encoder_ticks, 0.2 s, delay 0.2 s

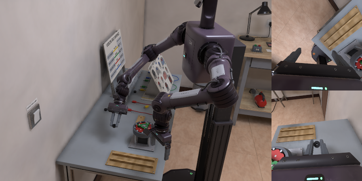R joints 46 30 -76 79 -31 -4 -135, 533 34 133, 27 68 -68, 93 -36 1, 21. L joints 90 76 -122 120 -62 -15 -29, 328 322 170, -1 -1 -100, 36 -93 0, 109. Torso joints 878. Base. Camera 608 1370 1069, -13 -87 -47, -99 13 3
2572,2391,1179,2947,1700,2004,515,21,3070,2916,663,3419,1346,1875,1720,109,878,0,0,2048

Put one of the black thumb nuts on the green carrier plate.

2585,2456,1145,3123,1624,2015,488,0,3070,2915,663,3418,1346,1875,1721,109,878,0,0,2048
